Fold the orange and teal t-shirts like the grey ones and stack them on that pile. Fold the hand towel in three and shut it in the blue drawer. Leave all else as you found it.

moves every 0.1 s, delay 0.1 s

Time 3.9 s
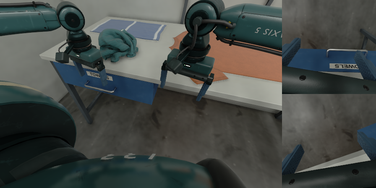C547 R530572320500600501413500549110e586518271 L450578343500600499413500550110e387519302 E529547

hold
E491498
E467493
E434486
E400479
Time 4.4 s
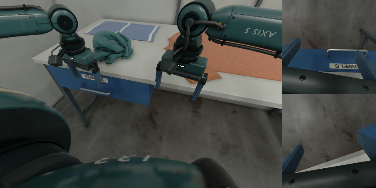C546 R523572322500600501410500543110e583518277 L442578339500600499410500543110e382519294 E525546

E376474
E365471
E368472
E386475
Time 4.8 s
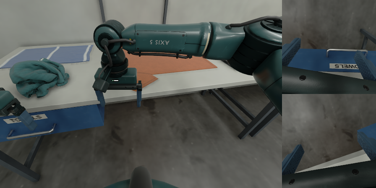C539 R473575322500600501400500493110e548520311 L395580296500600500400500493110e364522227 E496539

E417482
hold
hold
hold
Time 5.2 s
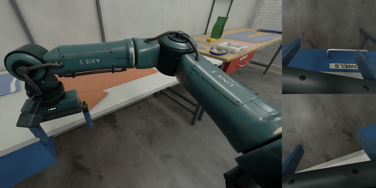C535 R443576307500600501409500459110e516522323 L377582256501600500409500460110e372523181 E476535

hold
hold
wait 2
R520499505
R540499510
